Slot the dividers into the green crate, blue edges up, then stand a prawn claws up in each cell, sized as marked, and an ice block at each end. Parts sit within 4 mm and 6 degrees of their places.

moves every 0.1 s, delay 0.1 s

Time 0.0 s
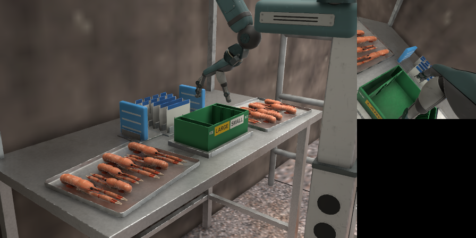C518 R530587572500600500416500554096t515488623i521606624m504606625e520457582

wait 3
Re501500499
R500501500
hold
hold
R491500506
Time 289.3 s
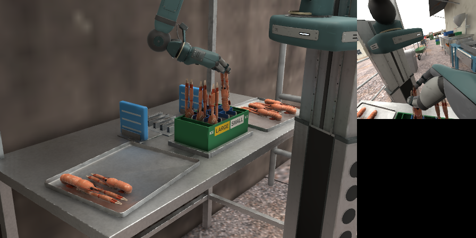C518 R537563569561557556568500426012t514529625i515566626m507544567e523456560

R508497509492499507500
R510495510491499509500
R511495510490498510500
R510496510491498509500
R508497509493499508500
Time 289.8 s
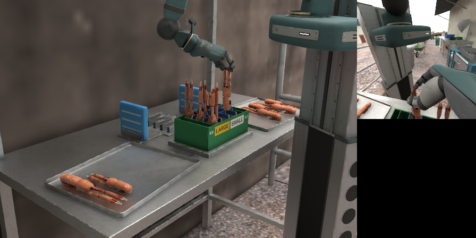C518 R541562574550573546569499428012t514529625i515566626m507544567e530444566

R506498507495499506500
R504498504496499504500
R502498502498499502500
hold
hold
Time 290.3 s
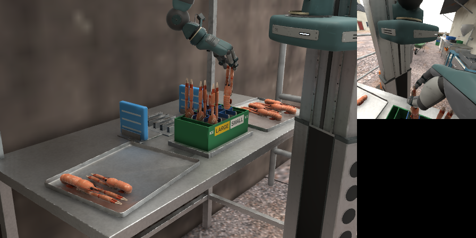C518 R544561576542581541571499429012t514529625i515566626m507544567e534440568

R501501501
R502502502500501500500
R503503503500502500500
R503504504500502500500
R502509503
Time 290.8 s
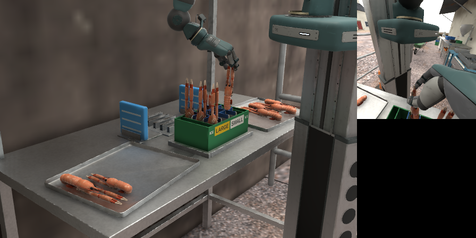C518 R544563577543581540569499428012t514529625i515566626m507544567e533441570

R502516502500501500500
R501525501
R500532501
R500537500
R500539500
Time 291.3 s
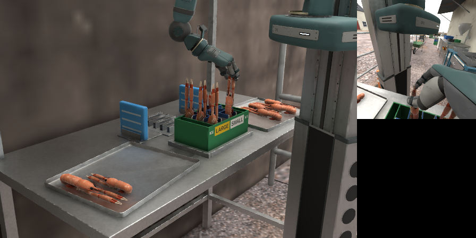C518 R545575578544581540568499427012t514529625i515566626m507544567e526453572

R500534500t501505499m500500501
R500527500t501506499i501494499
R500519500t501507498i501493498m500500499
R500513500t501508498i501492498
R500506500t501506499i501493498m500500498
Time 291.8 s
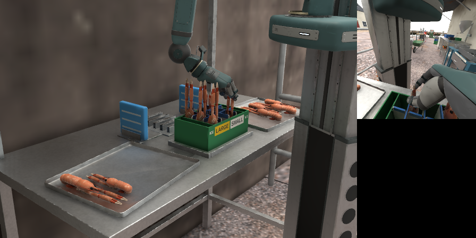C518 R545590578544581540568499427011t515529624i515566625m507544567e521465573

Rt501505499i501495499
Ri500495499m500500501
Rt499506499
Rt499507498i500493498m500500501
R500498501t499508498m500500499
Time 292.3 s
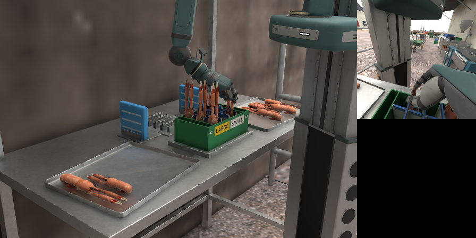C518 R545591578544581540568499427011t515529625i515565625m507544567e521465573

R500495500
R500495500t500507499
R500496499t501505499i501495499
R499498499m499500501
hold
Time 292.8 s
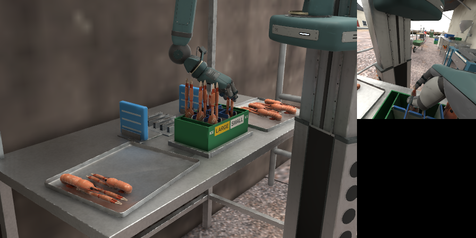C518 R545589578544581540568499427011t514529625i515565625m507544566e521463572

R499502499500499500500m500500502
R499504499
R499504500
R500503500
R501502500
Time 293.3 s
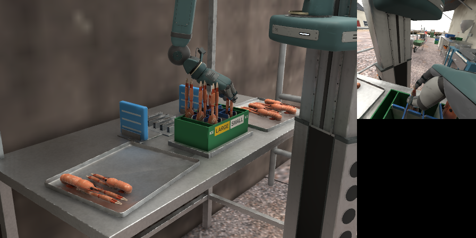C518 R544591577543581540569499428011t514529625i515566625m507544567e520465572

hold
hold
hold
R499501499501500500500t500506499i501494499
R499501497502500500500t500505499i501495499
Rt500502500i500498500
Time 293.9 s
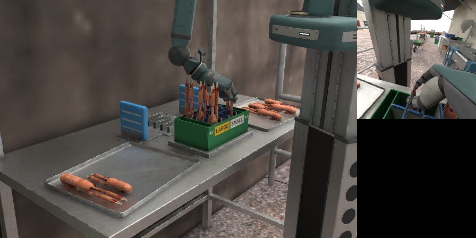C518 R545591577543580541569500428011t515529625i516566625m507544568e520465571

R500500499t500499500i500501500
Rt500497500i500503500
Rt500495500i500504500
hold
Rm500500502
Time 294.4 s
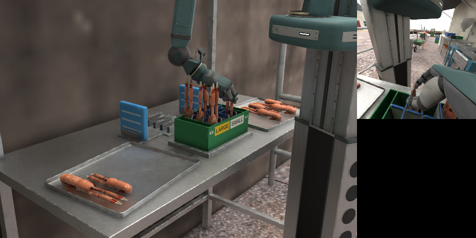C518 R544591576543580542569500428017t515525625i516569626m507544568e520465571

Rm500499504
R500498500m500499505
R500490500
R500480500
R500476500m499501502
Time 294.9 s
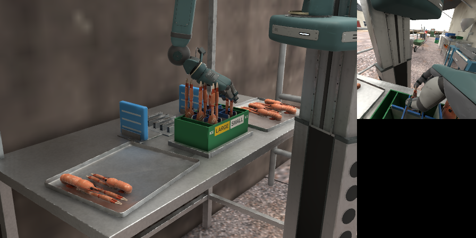C518 R544588576543580542569500428019t515523625i516570626m507543573e522461570

R501478500
R500486500
hold
hold
hold
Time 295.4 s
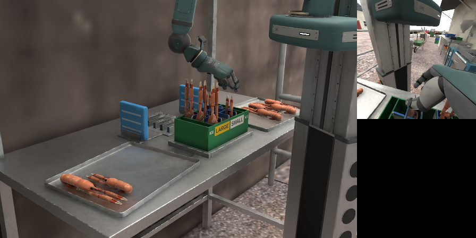C518 R544580576543580542569500428019t515523625i516571626m506544574e524455570

hold
hold
hold
R500501500
hold
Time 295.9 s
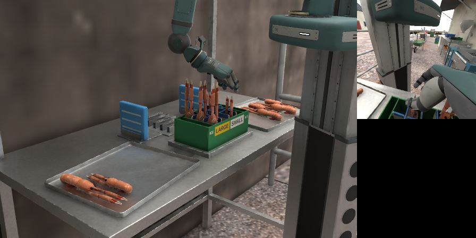C518 R544581576543580542569500428019t515523625i516571626m506544574e524456570

hold
hold
hold
hold
R498487499501500500500t500498500i500502500
